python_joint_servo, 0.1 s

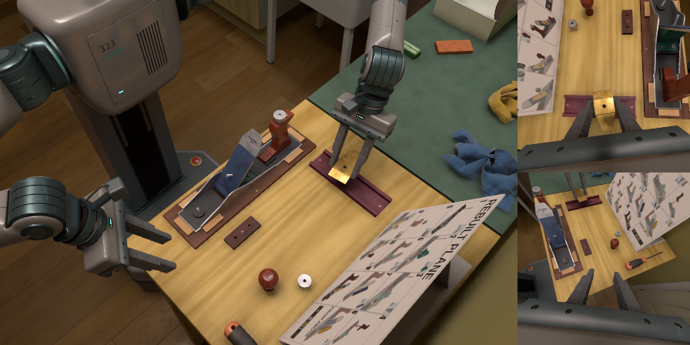R joints 102 67 -85 124 -76 70 -2, 532 -245 196, 25 44 -86, 87 -50 0, 46. L joints 99 51 -101 108 -78 67 -27, 596 206 67, 5 -33 -94, -99 -16 0, 47. Torso joints 642. Base. Camera 906 -346 959, -41 37 -83, 70 71 -3
right.servo_j([1.788, 1.169, -1.490, 2.164, -1.327, 1.226, -0.034])
right.gripper.move(0.046)
left.servo_j([1.721, 0.885, -1.765, 1.878, -1.357, 1.161, -0.467])
left.gripper.move(0.047)
torso.move(0.642)
base.move(0.000, 0.000, 0.000)

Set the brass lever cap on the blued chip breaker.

right.servo_j([1.786, 1.171, -1.491, 2.164, -1.328, 1.225, -0.035])
left.servo_j([1.825, 0.824, -1.738, 1.925, -1.326, 1.280, -0.354])
left.gripper.move(0.037)
